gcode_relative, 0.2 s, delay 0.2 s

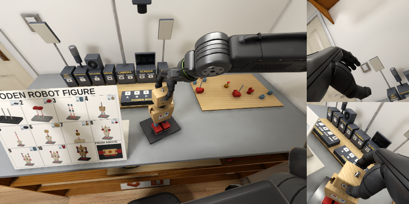R 424 -115 1058, -6 24 -97, 98 20 -1, 38, tips 13 13 104, 20 64 105, 6 64 105, -9 36 47, -19 36 42. L 460 362 1183, 78 -19 -59, -62 -13 -77, 50, tips 13 -8 104, 17 -71 106, 3 -70 105, -11 -71 102, -23 -72 92. Base. Head -12 48. Camera 129 -16 1354, 65 -14 -74, -21 -98 0

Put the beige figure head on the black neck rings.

T1 G91 G1 X0.0 Y0.0 Z0.0 A0.0 B0.0 C0.0 S29.6
T1 M100 (thumb) -1.6 -22.3 5.6
T1 M100 (index) 1.3 11.5 2.4
T1 M100 (middle) 0.3 11.4 2.7
